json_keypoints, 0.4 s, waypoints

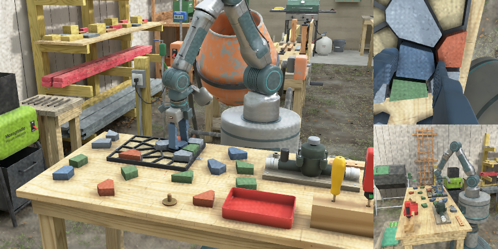R 259 -310 45, -18 9 -98, -87 46 20, 59. Base. Camera 1760 -147 625, -94 -9 -33, -10 100 -1
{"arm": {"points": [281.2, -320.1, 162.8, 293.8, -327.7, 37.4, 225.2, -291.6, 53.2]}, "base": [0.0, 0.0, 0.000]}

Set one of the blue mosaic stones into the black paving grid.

{"arm": {"points": [281.1, -319.8, 163.7, 300.4, -330.6, 36.7, 218.9, -287.6, 55.5]}, "base": [0.0, -0.2, 0.000]}
